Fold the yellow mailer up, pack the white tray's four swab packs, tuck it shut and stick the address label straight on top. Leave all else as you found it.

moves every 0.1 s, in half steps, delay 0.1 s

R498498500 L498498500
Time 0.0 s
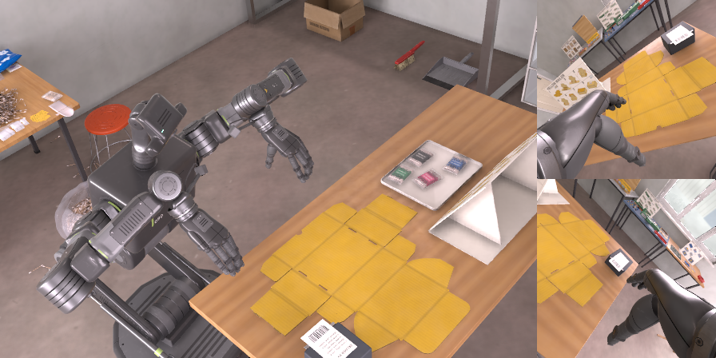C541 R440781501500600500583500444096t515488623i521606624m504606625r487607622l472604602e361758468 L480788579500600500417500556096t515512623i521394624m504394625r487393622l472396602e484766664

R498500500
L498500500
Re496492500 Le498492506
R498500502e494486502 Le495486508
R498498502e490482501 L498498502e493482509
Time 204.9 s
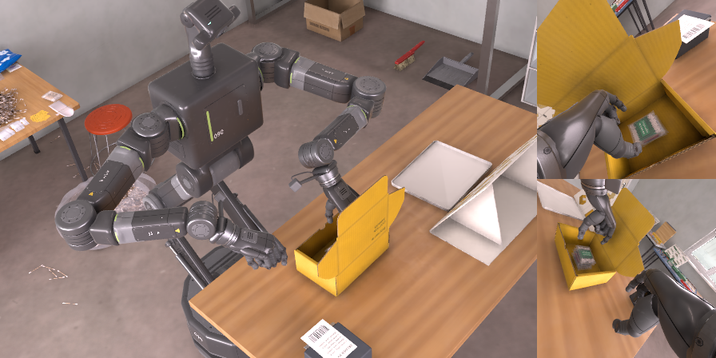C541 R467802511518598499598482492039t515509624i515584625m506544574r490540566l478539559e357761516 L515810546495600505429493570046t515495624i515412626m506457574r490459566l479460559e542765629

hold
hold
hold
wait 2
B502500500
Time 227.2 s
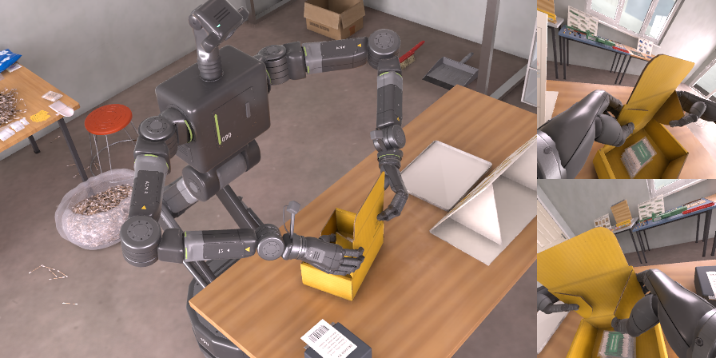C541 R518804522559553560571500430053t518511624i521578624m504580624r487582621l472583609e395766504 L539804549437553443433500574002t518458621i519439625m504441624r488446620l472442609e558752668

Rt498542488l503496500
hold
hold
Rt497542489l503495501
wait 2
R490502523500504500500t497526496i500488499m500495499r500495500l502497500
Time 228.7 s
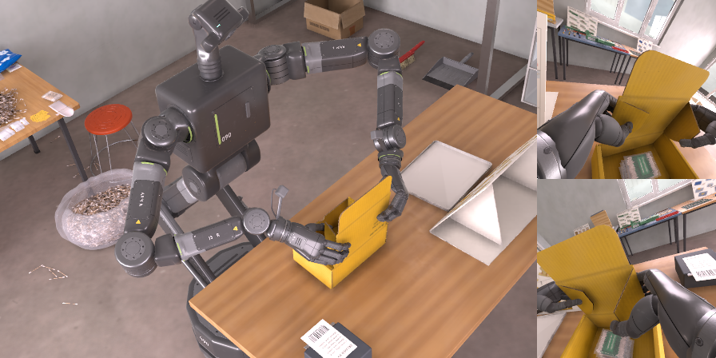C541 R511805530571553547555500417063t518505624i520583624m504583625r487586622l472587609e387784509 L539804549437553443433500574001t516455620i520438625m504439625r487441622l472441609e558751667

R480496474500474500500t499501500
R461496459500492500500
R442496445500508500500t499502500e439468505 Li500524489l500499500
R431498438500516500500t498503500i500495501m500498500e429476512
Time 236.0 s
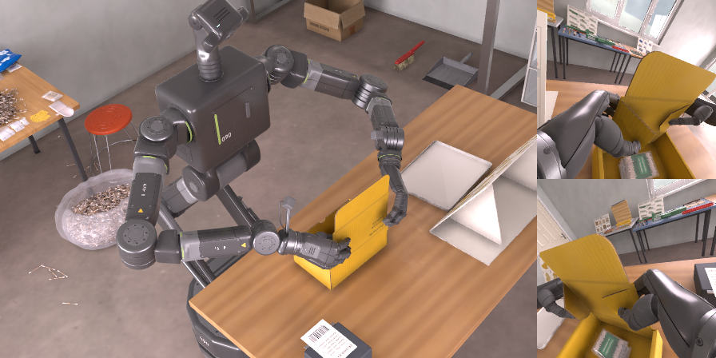C541 R516804525560553560571500430003t514532623i521550625m503549624r487547622l472549609e392770504 L540805550437553443433500574060t515491624i521416625m504416625r488416622l472413609e547793673

L566498581
Rt499535483m502491495 L556486577499502490500
L537470563498506478500
L513460541499510468500
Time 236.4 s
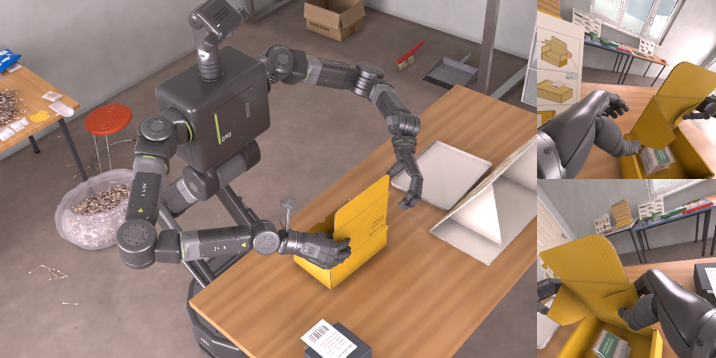C541 R516804526559553560571500430003t514532623i521549625m504549624r487547622l472549609e392769504 L552804565438555444434502575060t515491624i521416625m504416625r488416622l472413609e547788686

Rm499494497 L494454522499510464500
L483452509499510462500
L482452505499510462500
Rm499493496 L480454504499510464500
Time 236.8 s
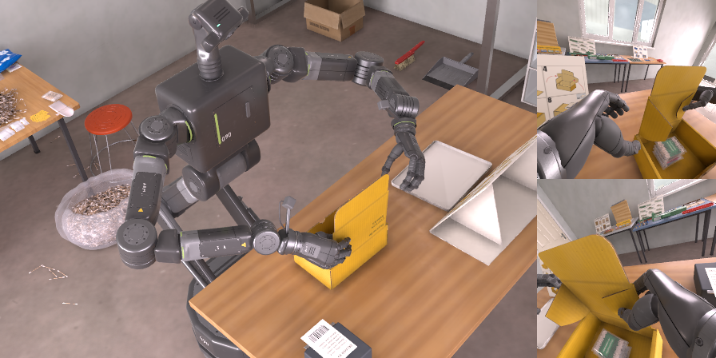C541 R516804526559553560571500430003t514532623i521549625m505549624r487547622l472549609e392769504 L553795571450568447442518579060t515491624i521416625m504416625r488416622l472413609e547782692

L480452504499510464500
Rm500492495 L479454506499510464500
L479456506499510462500
Rm502491495r502493497 L480456504499510462500
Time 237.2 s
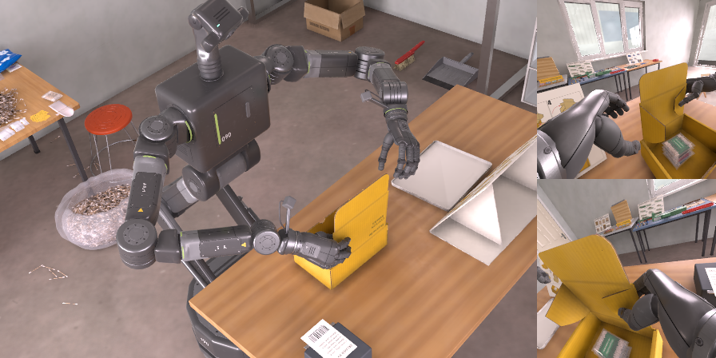C541 R516804526559553560571500430003t514532623i521549625m503549624r487547622l472549609e392769504 L550786573466580450455533583060t515491624i521416625m504416625r488416622l472413609e549778692

L480454504499510462500
L479454506499508464500
Rm500493496 L477454506499508464500
L476454496499506464500
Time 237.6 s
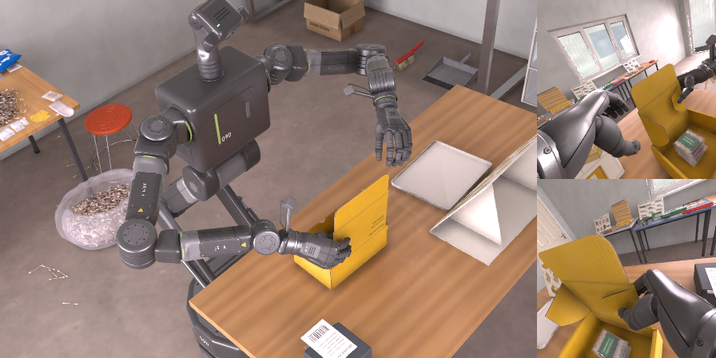C541 R516804526559553560571500430003t514531623i521549625m505549624r488547622l472549609e392769504 L547777574487586451472544585060t515491624i521416625m504416625r488416622l472413609e550774692

L471450484497500464500
Rm501492495r501493496 L469454463496486472500
L468456443493472483500
L469460429491466491500
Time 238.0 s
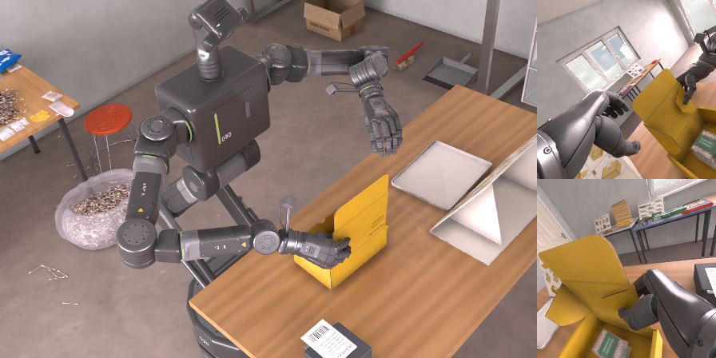C541 R516804526559553560571500430003t514531623i521549625m504549624r488547622l472549609e392769504 L542768570509586450482551584060t515491624i521416625m504416625r488416622l472413609e553773683

L470462425489464493500
L470464425490462495500e495494355
L470466427490462495500e485482358
L472468422490462495500
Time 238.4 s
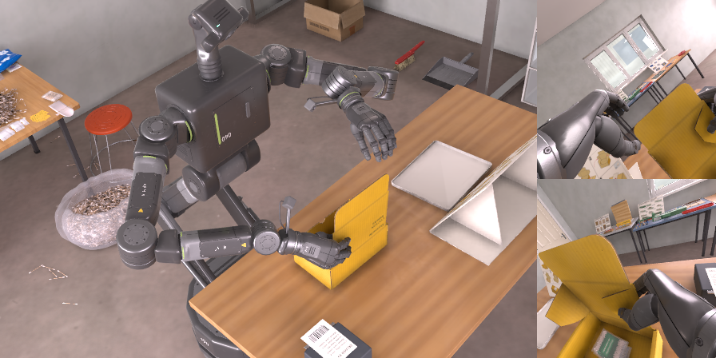C541 R516804526559553560571500430003t514531623i521549625m504549623r487547622l472549609e392769504 L537760555527581448464558573060t515491624i521416625m504416625r488416622l472413609e554775654

L477472412490464495500
L488486401492474495500
L502506396496488498500
L508510426498496498500
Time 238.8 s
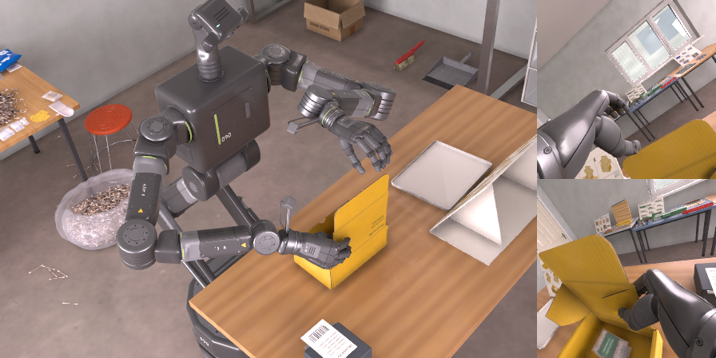C541 R516804526559553560571500430003t514531623i521549625m504549623r487547622l472549609e392770504 L533754536541577451450564558060t515491624i521416625m504416625r488416622l472413609e547770627

L506506470
Rt499535484i497474485m501492496
L502500504
hold
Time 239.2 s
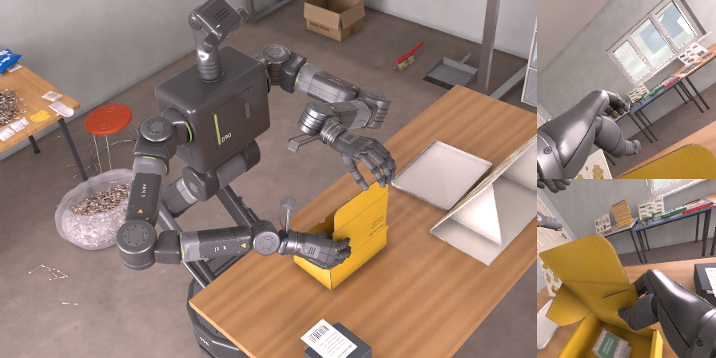C541 R516804525559553560571500430003t514531623i521549625m504549623r487547622l472549609e392770504 L534756526543576452449565557060t515491624i521416625m504416625r488416622l472413609e543770621

L504522496e502506506
L509550489
L498550506
L473524534
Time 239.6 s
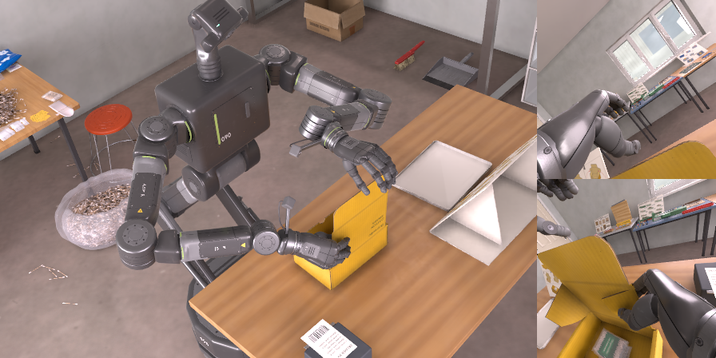C541 R516804526559553560571500430003t514531623i521549625m504548624r487547621l472549609e392769504 L535761525543576452449565557060t515491624i521416625m504416625r488416622l472413609e543773622

L458514549
L458520549
Rt500538482i498477486m501494496 L464532543t500503500e503518514
R502500498500500500500i498479487r502492495 L471538536502500500500t500504500
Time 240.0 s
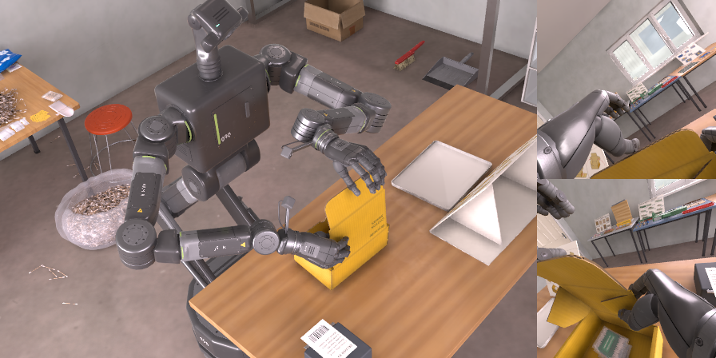C541 R515804526559553560571500430003t512529624i521546624m504548623r487548622l472549609e392769504 L528766533543576451449565557057t515488624i521416625m504416625r488416622l472413609e543777624

Rt503540481i498482489m501495497l501497499 L482534525508500507500t500505500
L491526511515500513500
L498522502521502518500t500505499
Rt504541481m500497498l501498499 L500520500523502518500
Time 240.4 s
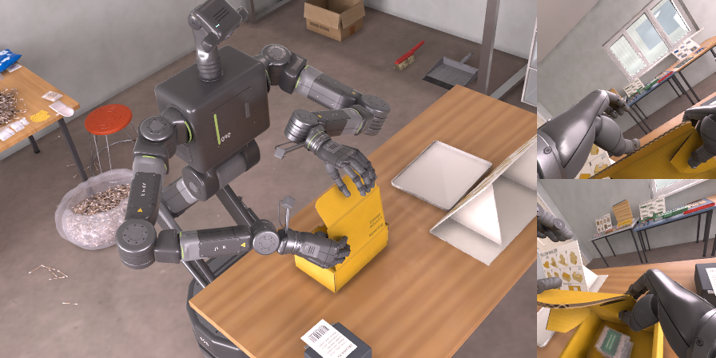C541 R515804526559553561572500430003t510528624i520544623m505547623r486548622l472549610e392769504 L524772538539581455446559560058t515489625i521416625m504416625r488416622l472413609e543780626

Rt505541481 L502520502523500518500t500506499
L500520502521500520500
Ri498483490 L500524502521500520500
L502530502523500518500t500508500
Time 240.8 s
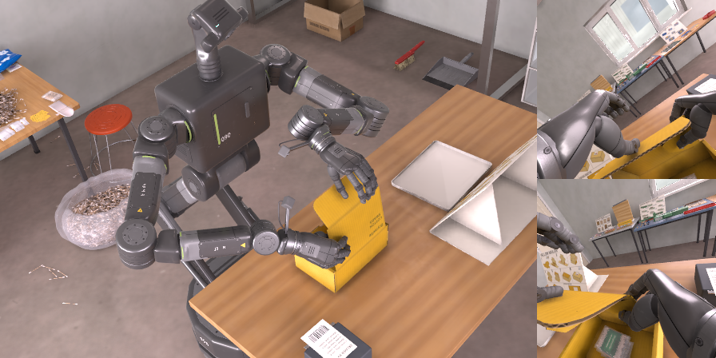C541 R515804526559553561572500430003t510528624i520544623m504547623r486548621l472549609e392769504 L523776538527591469440541568057t515488624i521416625m504416625r488416622l472413609e542780623

L502534500523500518500
Rt506541481r504490495 L502538500523500518500t499510501e494502494
Rl500498499 L504536500521500518500t499510501e496502496
Rr503491495 L504532498519500516500t499510501e500496498
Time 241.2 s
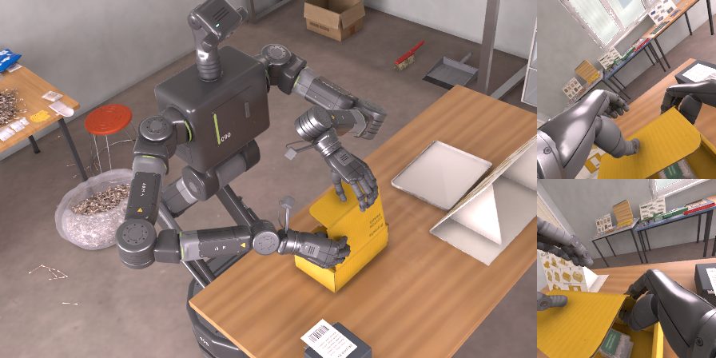C541 R515804526559553561572500430003t511528624i520544623m504547623r487549622l472549609e392769504 L523783539513598484435521573057t516488624i521416625m504416625r488416622l472413609e540780620

Ri498484490r501493495 L504532498517500515500e504486498
Rt506541481l500497499 L504530498517500515500e504486498
L506530498521500518500t499502500e502486494
Rr500494496 L504532496525502520500t499499500e501480490
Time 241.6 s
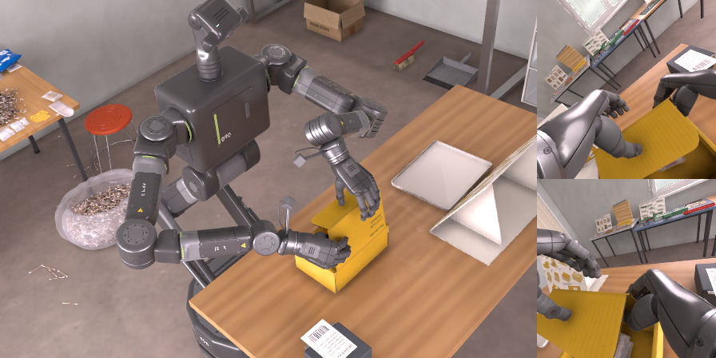C541 R516804526559553561572500430003t511528624i521545623m504548623r489549621l472550609e392769504 L523789538502600498434503575066t515497625i521416625m504416625r488416622l472413609e540777619

Rt506540482i498482490l501497499 L504524496519500516500t500498500e501482492
Lt500496500
Lt501495500
Lt501494500
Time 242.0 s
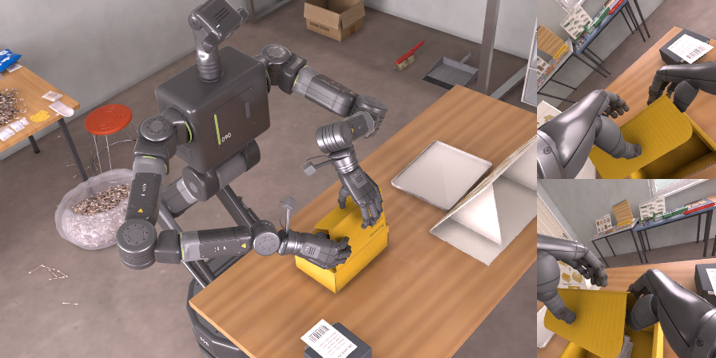C541 R516804526559553561572500430003t511529624i521546624m504549623r488550621l472550610e393769504 L524793538491599511434486574066t514497624i521416625m504416625r488416622l472413609e540774618

Rt506536485i498482490r501494497 Lt501499500i500501500m500501500r500501500l500503500
Rt502517495i499492496m500498499r501497499l500499499 L500502504502500502500t501501500i500507500m500506500r500507500l500508500
Rt500499500i500500499m500501500r500501500l500501500 L498502506506498506500t501501500i500512500m500512500r500511500e502490498
Ri500501500 L496502506507496509500t501490500i500502500m499500500r500504499l500503500
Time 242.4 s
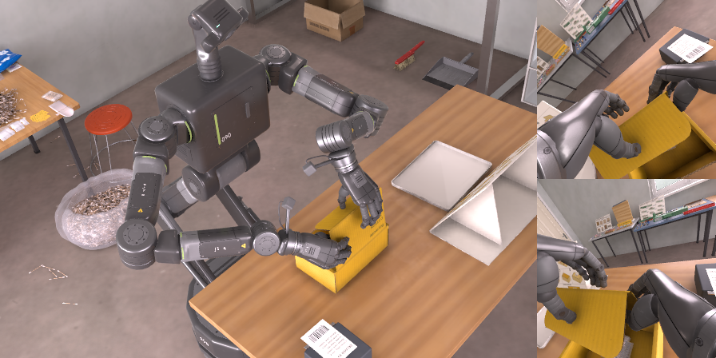C541 R516804525559553561572500430004t512529624i520546624m504549623r488550621l472550610e392769504 L523793538490599512435485574063t514496624i521418625m504418625r488418622l472417609e540774618

Rt500499500i500502500m500502500r500502500l500502500 L496500506509496509500i500498500m500496500e502482498
Rt500499499i500502500m500502500r500502500l500502500 L496500506509496509500t501486500i500500499m500498500r500500499l500502500
Rt500497499i500503500m500504500r500504500l499504500 L496500506509496509500t502490500i500503500r500503500l500504500e502480498
R482500497t501494500i500517501m500512500r500510500l498514500 L493502508509496509500t502492500m500503500
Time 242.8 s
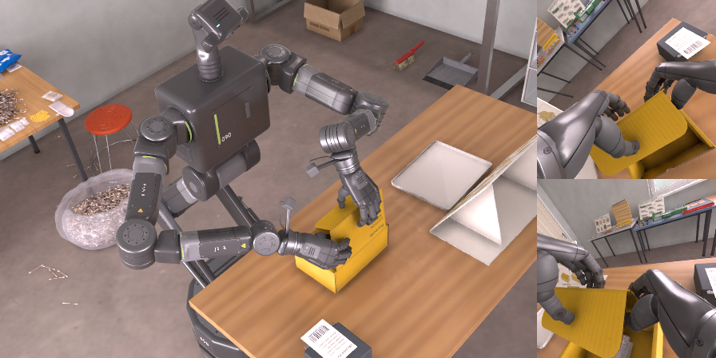C541 R516804525559553560571500430010t512526624i520550624m504551624r488552621l473552610e392769504 L522793539483597518434475571054t513489624i521422625m504419625r488423621l472420609e541770617

R461500487t503492500i500520500m500516501r500515500l499518500 L495500508509496509500t502493500i500503500m500504500r500504501l500504500e502484498
R440498469t503494501i500518500m500513502r500513501l500513500 L493502508509496509500t502494500i500504500m500504500r500504500l500504500e502484498
R431498458t503497500i500507500l501507499 L494500506509496509500t502493500i500505500r500501500e500486496
R431496454t501502501i500501501 L496500506506498506500m500503500r500501500l500503500
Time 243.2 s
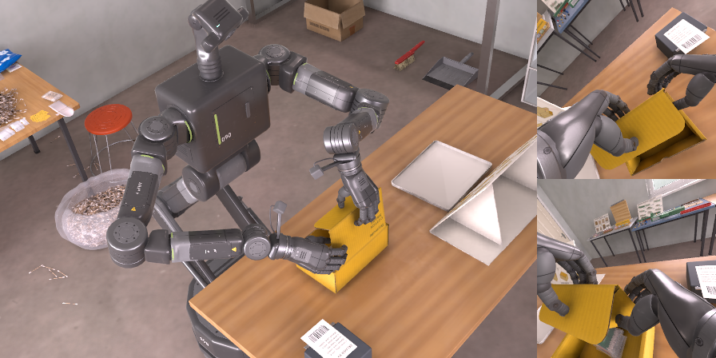C541 R508805522559553560571500430035t514518624i520569624m504567625r487567621l472569610e385766505 L521794541476594524434466567045t514485624i521425625m504424625r488427622l472426609e541767616

R439496459500502500500t500505500m500501500r500501500e443482512 Lt501492499i500504499l500503500
R443494461t500506500e438520519 Li500505499m500503500
R433494465t500505500 Lt500492499r500501500
R418486465 L498500504
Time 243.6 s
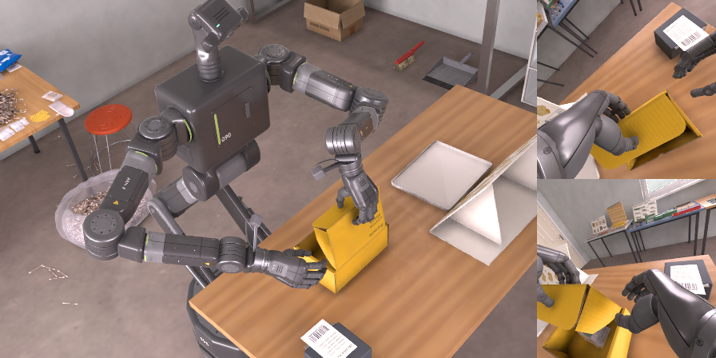C541 R495804512560553560570500429034t515521624i520570625m504569625r487570622l472572609e373762507 L520794541473593527434462565042t515483624i521426625m504425625r488427622l472429609e541766616

R410478469 L489504513491500491500r500501500e511498515
R414476475 L478510526479500480500e520504530
R445482488 L471514532474500474500r500501500e519514534
L471518534474500474500e516520529
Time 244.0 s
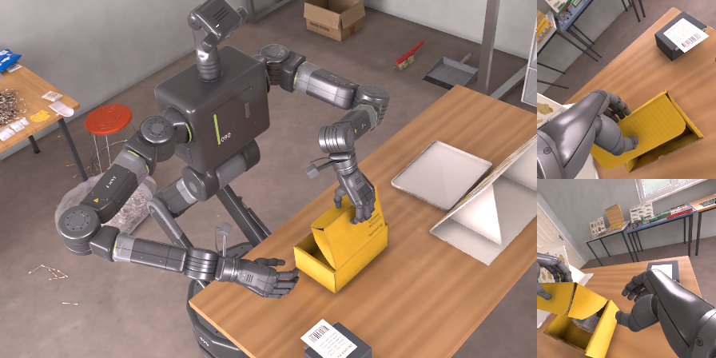C541 R477801505560553560570500429031t515524624i520570625m504569625r487570622l472572609e356762514 L518795543480596520432471568041t514483624i521427625m504426626r488428622l472430609e543766619

R500498502500498500500 L474522530474500474500r500502499
L476524528474500474500
R502498502 L476526528476500476500t499493499r500501500
L476530528476500476500
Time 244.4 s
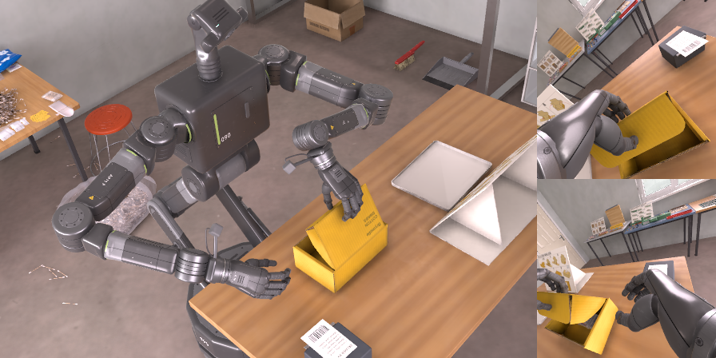C541 R474800504560553560571500429031t515524624i520570625m504569625r487570622l472572609e354762515 L513799548499600501429499571040t514482624i521428625m504427625r488429621l472430609e546770624

L478532526474500474500
L480532523476500474500
L489522515483500485500
Lr500501500
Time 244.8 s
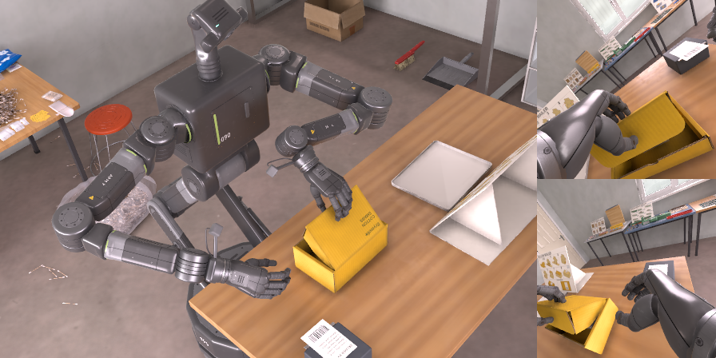C541 R474800504560553560571500429031t515524624i520570625m504569625r487570622l472572609e354762515 L509804552518597483431525568039t514482624i521428625m504427625r488429622l472430609e545775626

Lt500494499
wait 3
R502498502
R504498502
hold
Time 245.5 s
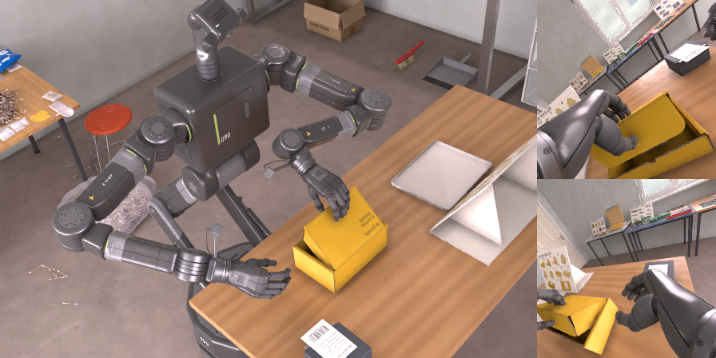C541 R474800504560553560571500429031t515524624i520570625m504569625r487570622l472572609e354762515 L508805553520596480432528568039t514482624i521428625m504427625r488429622l472430609e545776626

hold
hold
R504504494484506501500 L493518509489500489500
R509508489472512500500 L485530517480500478500e490518495
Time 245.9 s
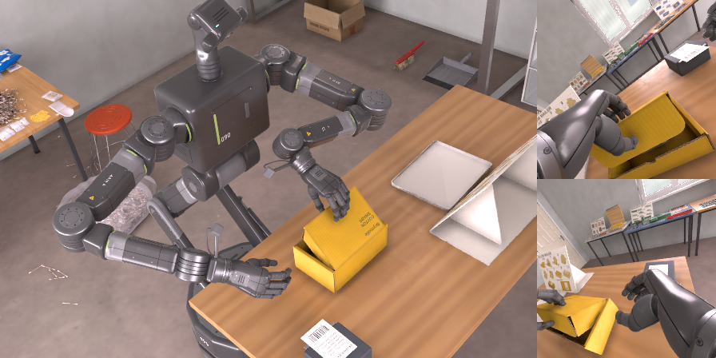C541 R474800504560554559571499429031t515524624i520570625m504569625r487570622l472572609e355762515 L508806553521596479432530567039t514482624i521428625m504427625r488429622l472430609e545776626

R509506491472512500500 L485530517480500478500e491516493
R507502492478510500500 L491522511485500485500
R506502494482508501500 L493520509487500489500
R506504494482508501500 L493516508489500491500
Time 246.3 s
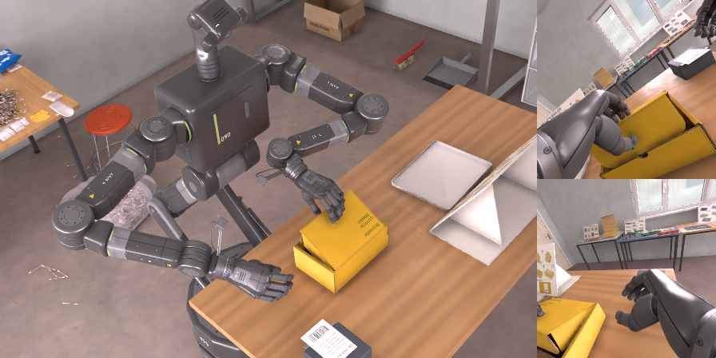C541 R476802501564564543565485425031t515524624i520570625m504569625r487570622l472572609e355760515 L506811555534588467438547562040t514482624i521428625m504427625r488429622l472430609e544779626

R508504497480508500500 L495510508500500500500
R508504495478508498500 L496504506509500509500
R507504492478510500500 L496500506515500515500
R507506491474512500500e500540506 L496500506517502517500t500494500i500504500m500504499l500502500
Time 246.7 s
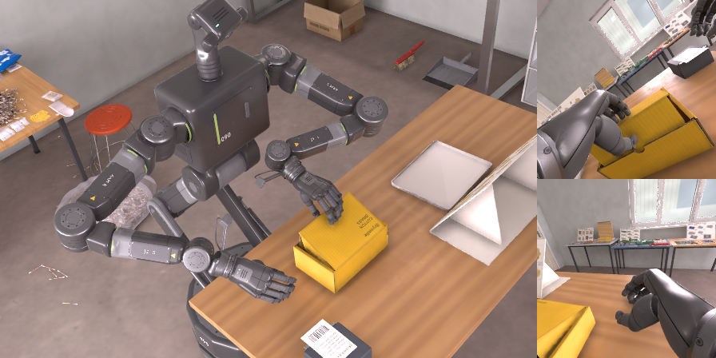C541 R477804499566569530560474424031t515524624i520570625m504569625r487570622l472572609e355762515 L505813556532589468437545563038t513480624i521428625m504426626r488429622l472430609e543781626

R509508487468514499500 L496498506519502520500i500505500m500505499r500501500e506494504
R511512487464516499500 L496498506519500520500t499497500m500506499l500502500
R513508485462516499500 L498500506521500520500t502496499i500504499m500504499r500501500l500502500
R513510487462516499500 L498508506522500522500t502496499i500504499l500503500
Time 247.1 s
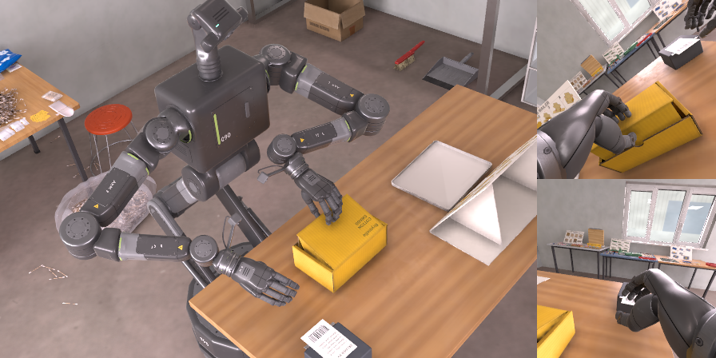C541 R479807495568573506552457426031t515524624i520570625m504569625r487570622l472572609e356770516 L503813557519596481432527568030t513476624i521432625m504429625r488430622l473432609e544781627

R513510487464516499500 L498514506524500524500m500503500r500501500
R513510487464516499500 L498518506524500524500t501498500
R511512487462516501500 L500518504522500524500t500500501i500497500m500497500r500497500l500491500e502502504
R511512487464514501500 L502518502517500517500t500506501i500493501m500495500r500496500
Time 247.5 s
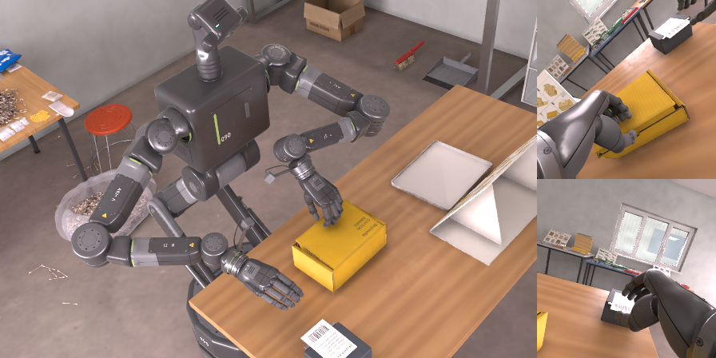C541 R482809490568571479544438435031t515524624i520570625m504569625r487570622l472572609e360780517 L502817559502600498430503571024t515472623i521435624m504432625r488431622l473434609e544782628

R513512487464514501500 L502516502509500511500m500495501
R513512487464516499500 L500514502i500495501
R513514487464516499500 L502508502502500502500i500496501m500500501
R513514487464516499500 L506480506500504500500
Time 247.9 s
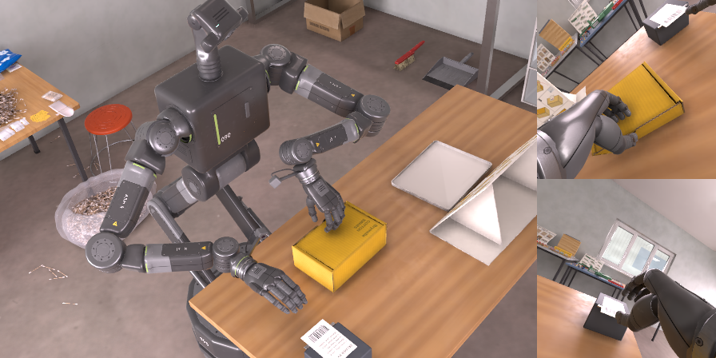C541 R484812486564562454538423449031t515524624i520570625m504569625r487570622l472572609e365791519 L502820559495600504430494571035t515478624i521429625m504428625r488427622l473425609e544783629

R513514487464516499500 L515444511496512498500
R511510493474510500500e525526508 L527436518490522497500i499500500
R506502498488504501500 L532462531488530497500m500500499
L537482537486534495500i500501499
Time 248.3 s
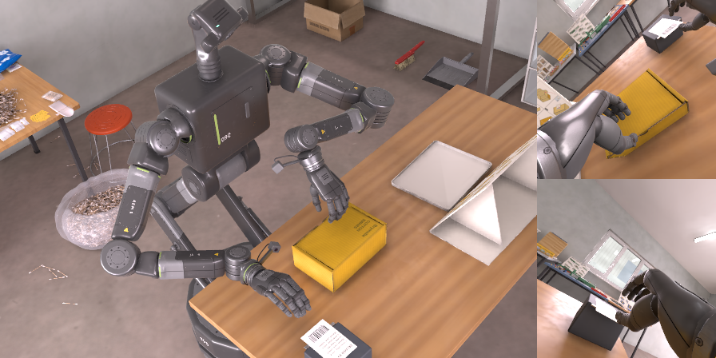C541 R486814483559550436534413463031t515524624i520570625m504569625r487570622l472572609e371799522 L506811561497600501438497579036t515478624i521426626m504427626r488427622l473425609e547779633

L535490537486536495500
L537490535486536495500
L537492535486536495500
L537492537486536495500e511478611
